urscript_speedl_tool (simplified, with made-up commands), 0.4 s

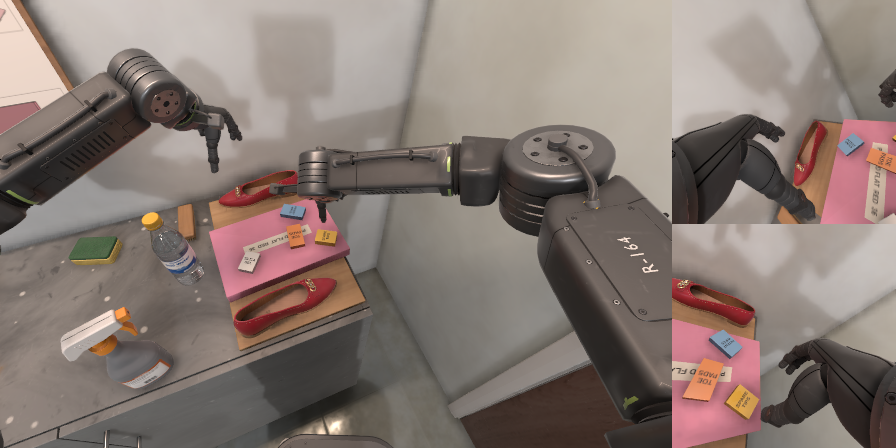R -21 502 450, 1 100 -1, 16 0 99, 53, tips 13 7 105, 20 72 106, 6 72 105, -8 34 55, -18 33 50. L -214 380 484, 0 100 0, -19 0 -98, 81, tips 13 10 103, 20 -89 104, 5 -90 106, -8 -34 56, -18 -32 50. Base. Head 2 51. Camera 1466, 0 78 62, 100 0 0

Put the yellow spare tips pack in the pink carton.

right: speedl(in_tool([0.001, -0.003, 0.096, 0.00, 0.00, 0.00]), a=5)
right: rq_move(88)
right: set_thumb([0.000, 0.000, 0.000])
right: set_index([0.000, 0.000, 0.000])
right: set_middle([0.000, 0.000, 0.000])
right: set_ring([0.000, 0.000, 0.000])
right: set_little([0.000, 0.000, 0.000])
left: speedl(in_tool([0.000, 0.000, 0.000, 0.00, 0.00, 0.00]), a=5)
left: rq_move(1)
left: set_thumb([0.000, 0.000, 0.000])
left: set_index([0.000, 0.000, 0.000])
left: set_middle([0.000, 0.000, 0.000])
left: set_ring([0.000, 0.000, 0.000])
left: set_little([0.000, 0.000, 0.000])
set_base([0.000, 0.000, 0.000])
set_head([0.00, 0.00])
